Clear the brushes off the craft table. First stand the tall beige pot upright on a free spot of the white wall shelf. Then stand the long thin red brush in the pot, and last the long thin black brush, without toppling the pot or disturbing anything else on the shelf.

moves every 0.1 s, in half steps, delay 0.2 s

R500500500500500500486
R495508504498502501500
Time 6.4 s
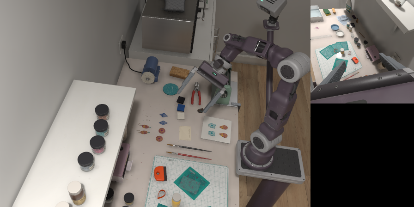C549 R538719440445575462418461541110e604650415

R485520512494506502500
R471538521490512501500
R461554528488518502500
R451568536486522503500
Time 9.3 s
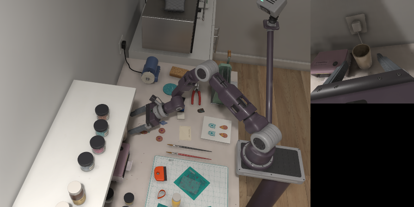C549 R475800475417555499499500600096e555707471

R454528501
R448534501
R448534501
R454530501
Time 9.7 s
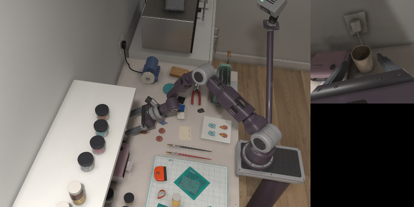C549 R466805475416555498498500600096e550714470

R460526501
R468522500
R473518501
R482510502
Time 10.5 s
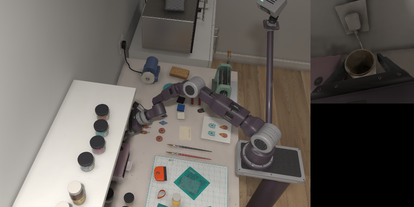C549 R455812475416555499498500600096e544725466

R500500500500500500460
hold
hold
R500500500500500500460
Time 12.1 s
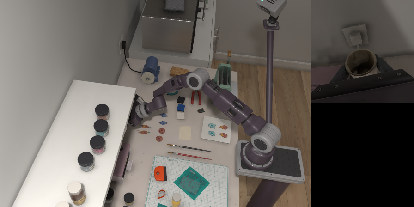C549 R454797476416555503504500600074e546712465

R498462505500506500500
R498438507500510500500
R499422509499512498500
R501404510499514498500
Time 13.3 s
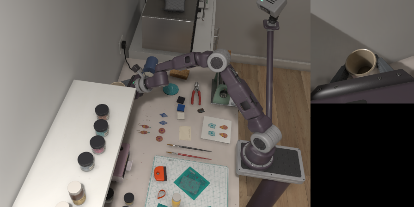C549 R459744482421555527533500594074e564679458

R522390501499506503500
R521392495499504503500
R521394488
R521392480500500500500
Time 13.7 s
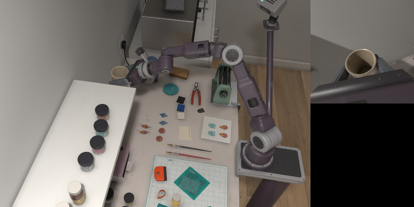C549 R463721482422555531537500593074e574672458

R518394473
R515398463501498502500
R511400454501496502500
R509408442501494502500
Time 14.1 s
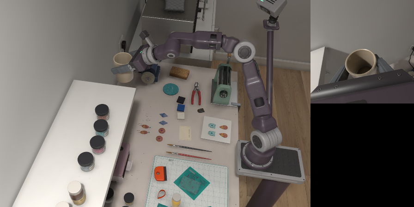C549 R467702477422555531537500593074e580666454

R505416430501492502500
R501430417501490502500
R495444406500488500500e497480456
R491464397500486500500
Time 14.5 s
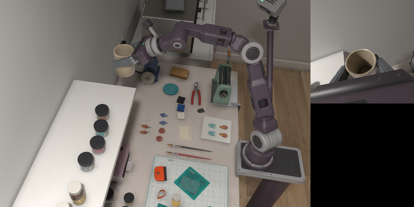C549 R469685462421555527532500595074e582662446

R488480392500484500500
R486498399500482500500
R486508412500484500500
R484514436500486500500
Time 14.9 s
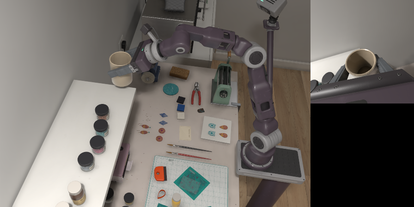C549 R467680441418555518522500598074e580659439

R486516460498490501500
R490512484498494501500
hold
hold
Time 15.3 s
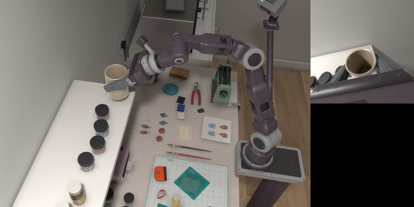C549 R464683431417555512514500599074e578659438

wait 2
R500508500
R500518500
R500522500
R501520502
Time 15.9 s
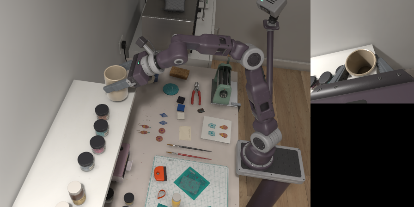C549 R464685431417555512514500599074e579659438

R501516502
R501514502
hold
R502502499
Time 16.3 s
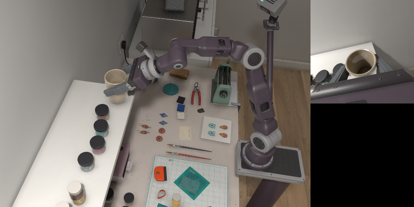C549 R464689432417555512514500599074e579659438

hold
hold
R499500498500500500519
hold
hold
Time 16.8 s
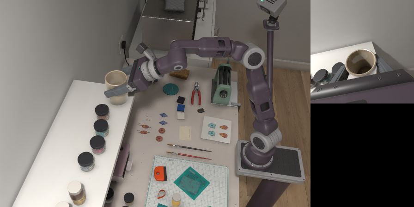C549 R464689432417555512514500599074e579659438

hold
hold
hold
R503500501
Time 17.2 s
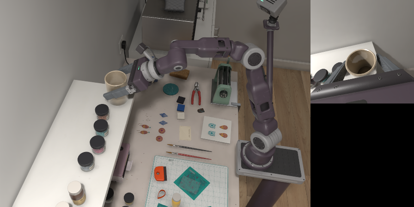C549 R464689431417555512514500599093e579659438

R515492499
R530480496
R552464492
R569460491501500497500
R578486487505506485500
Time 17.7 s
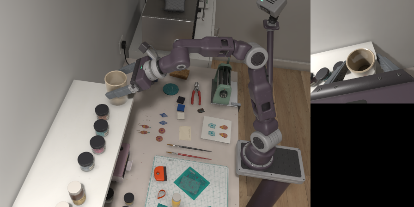C549 R469687431417554512514500599093e586657437

R579522485508510474500
R576558488510512467500
R573582498509514465500
R567598504507514466500
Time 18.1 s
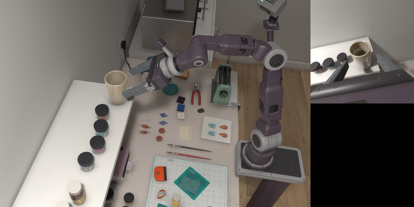C549 R485686428424563518518494598093e595652428

R561604510506512470500
R555606512506508475500e504496475
R553606518503506478500e500496475
R549604519499506479500e495498485
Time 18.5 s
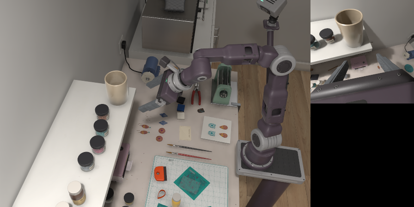C549 R499709430443577529525483595093e597651422

R545602520498504482500
R545604520498502484500
R546604522497500484500
R548602523495500485500
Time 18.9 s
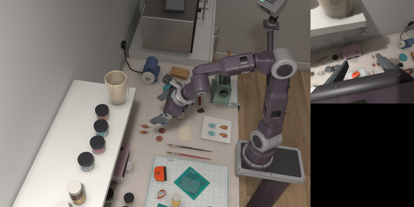C549 R509731435454583530525479595093e595651422

R548600523495500485500
R550600523493500486500e468518554
R550600523492498484500e463524558
R551600525490498484500
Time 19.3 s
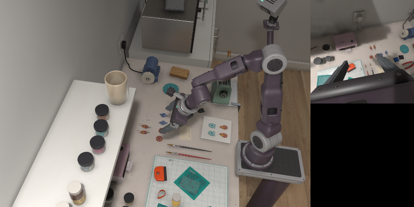C549 R517750439462588528523480595093e590654431

R550602523488498485500
R552602520486500486500
R550602516486498484500
R546602516486498486500
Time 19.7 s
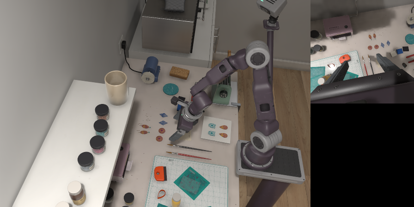C549 R528771444471593520520485597093e580661442

R543602515485498486500
R533596510486498490500e444564551
R521586505487498492500e448566546
R510568503490500495500e459556535
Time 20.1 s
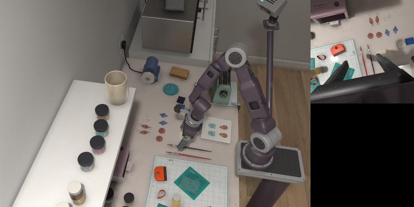C549 R537793448480598509517494598093e568673454

R501546502495500498500
R498522501
R498506501500500500500
R500500500
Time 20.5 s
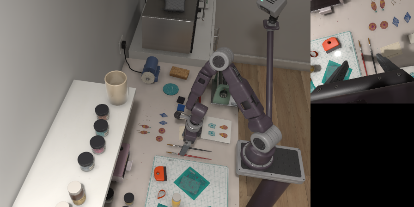C549 R539806448483598503517500599093e562682459

hold
hold
R496514501500500500460
R492532503500500500460
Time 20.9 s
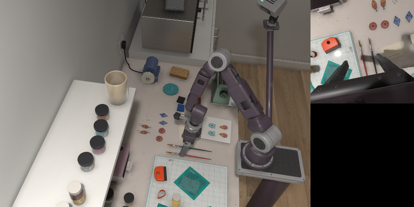C549 R539806448483598503517500599093e562682459

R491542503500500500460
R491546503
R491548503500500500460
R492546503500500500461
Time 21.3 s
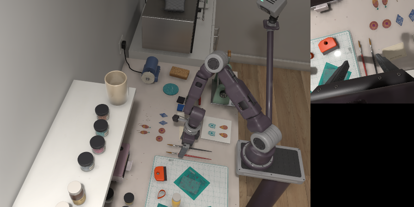C549 R537814448483599503517500599057e558691464

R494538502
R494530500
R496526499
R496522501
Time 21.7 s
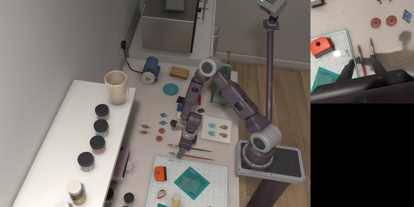C549 R536822449483599502517500599047e556700469

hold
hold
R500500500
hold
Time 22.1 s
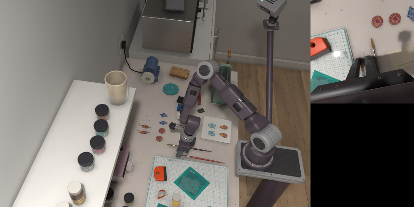C549 R535826449483599503517500599018e555704470

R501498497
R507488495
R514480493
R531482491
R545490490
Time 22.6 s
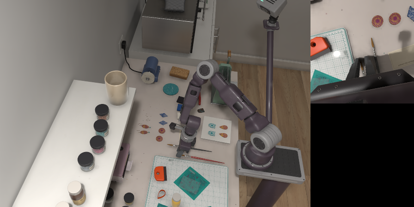C549 R536823448483599503517500599018e556702470

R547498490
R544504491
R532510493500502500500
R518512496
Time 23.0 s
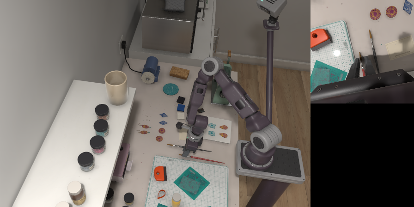C549 R545822447483598503517500599018e562704475

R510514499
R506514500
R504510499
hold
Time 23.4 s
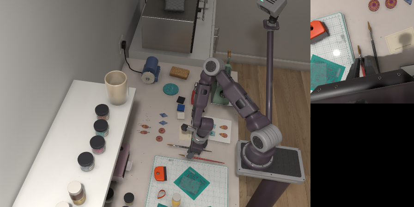C549 R548825446483598503517500598018e563708478

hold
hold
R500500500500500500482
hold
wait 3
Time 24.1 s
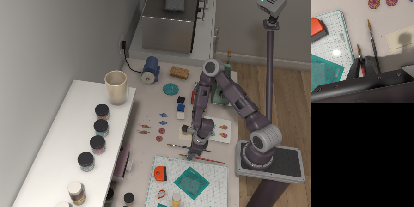C549 R549826446483598503517500598018e563709478

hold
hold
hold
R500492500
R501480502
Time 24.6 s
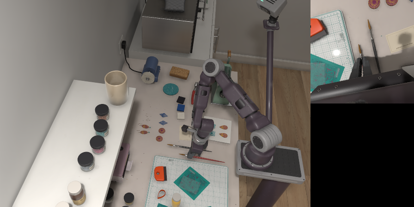C549 R549826446483598503517500598007e563709478

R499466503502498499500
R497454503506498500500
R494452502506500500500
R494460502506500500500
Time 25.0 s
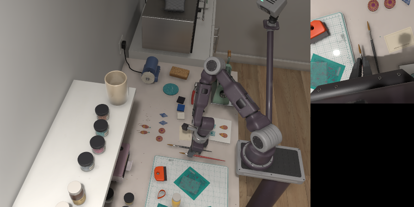C549 R548820446483598504517499599007e563701475

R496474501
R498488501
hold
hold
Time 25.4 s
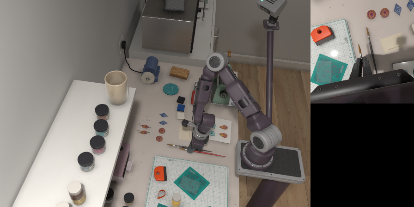C549 R548813446483598507517496599007e563694470

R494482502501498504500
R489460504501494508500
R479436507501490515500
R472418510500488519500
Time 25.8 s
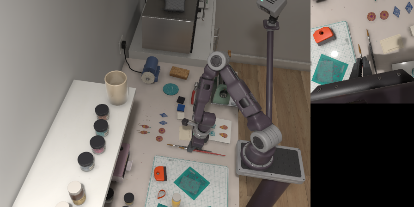C549 R546808447479597507514496599007e565689469

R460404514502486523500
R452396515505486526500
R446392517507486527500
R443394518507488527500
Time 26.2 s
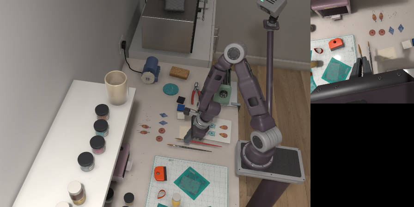C549 R538787449463593506505495600007e578670457

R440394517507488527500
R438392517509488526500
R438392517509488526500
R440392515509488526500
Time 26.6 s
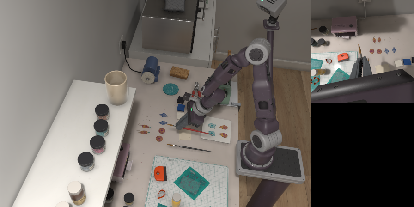C549 R527768452448585508499491600007e589657440

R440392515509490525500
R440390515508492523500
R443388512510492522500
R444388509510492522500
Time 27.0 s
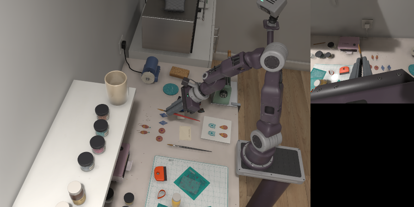C549 R516746455434575508494484599007e595652427

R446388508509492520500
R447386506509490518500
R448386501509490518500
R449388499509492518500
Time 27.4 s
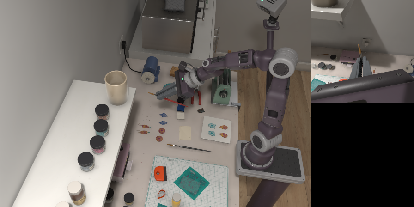C549 R505723456425565508490477597007e599651419

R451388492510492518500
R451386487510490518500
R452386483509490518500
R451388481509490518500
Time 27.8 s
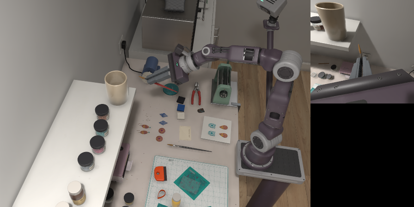C549 R494698454417555506486468594007e600650416

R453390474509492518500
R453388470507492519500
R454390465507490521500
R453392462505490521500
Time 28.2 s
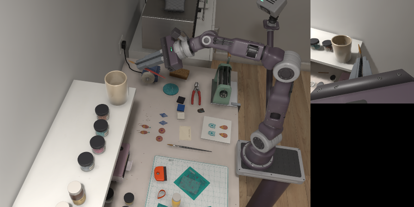C549 R486678449411546504485463592007e599650416

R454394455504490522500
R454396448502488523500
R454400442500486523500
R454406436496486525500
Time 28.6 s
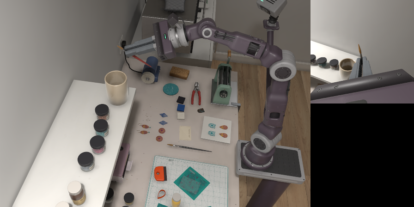C549 R477656440406533498483458589007e595651418

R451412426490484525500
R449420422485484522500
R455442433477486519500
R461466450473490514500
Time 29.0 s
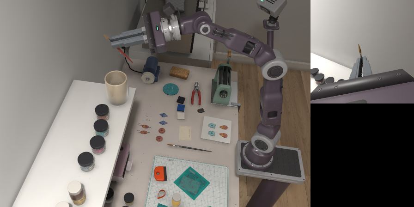C549 R467636424403517485480462590007e587653420

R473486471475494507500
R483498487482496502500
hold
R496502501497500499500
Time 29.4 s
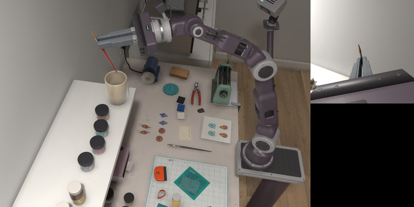C549 R462634418403510479477475594007e582654421

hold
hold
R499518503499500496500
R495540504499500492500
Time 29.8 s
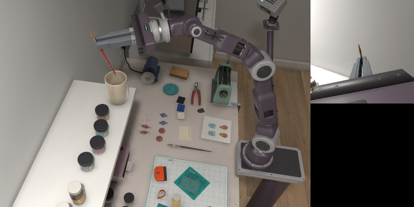C549 R462634418403511479477476594007e582654421

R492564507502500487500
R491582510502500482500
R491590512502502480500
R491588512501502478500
